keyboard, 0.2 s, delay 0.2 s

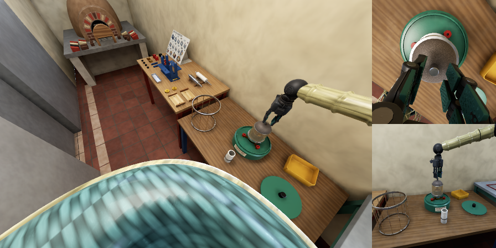R 516 594 485, 0 100 0, 85 0 -53, 34. Base. Camera 1623, 0 80 61, 100 0 0

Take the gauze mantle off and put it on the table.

> f7
